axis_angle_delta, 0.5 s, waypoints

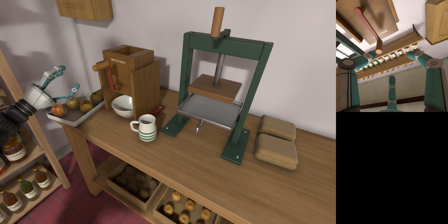R 131 646 290, 62 70 35, -60 14 79, 79, tips 0 -48 147, 41 24 147, -41 24 147. Camera 433 8 562, 12 81 -57, 99 -12 3

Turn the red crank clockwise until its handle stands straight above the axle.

done
